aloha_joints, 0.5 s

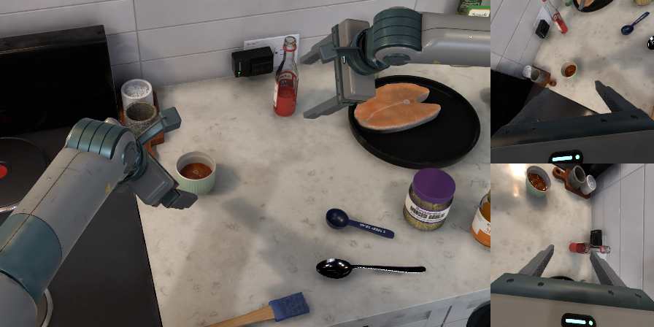R joints 76 96 -75 122 -118 65 -8, 529 -608 157, 58 -21 -79, 48 -70 54, 92. L joints 96 -3 -97 75 -82 46 -32, 637 -296 156, 13 -61 -79, -92 22 -32, 115. Torso joints 748. Camera 174 280 954, 33 -60 -73, -87 -50 2
[1.672, -0.054, -1.689, 1.305, -1.428, 0.807, -0.559, 0.90, 1.329, 1.676, -1.308, 2.128, -2.057, 1.132, -0.137, 0.72, 0.748]

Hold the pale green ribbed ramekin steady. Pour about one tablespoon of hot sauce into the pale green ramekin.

[1.523, -0.074, -1.729, 1.274, -1.557, 0.528, -0.178, 0.90, 1.339, 1.725, -1.532, 2.075, -2.401, 0.803, 0.774, 0.72, 0.747]
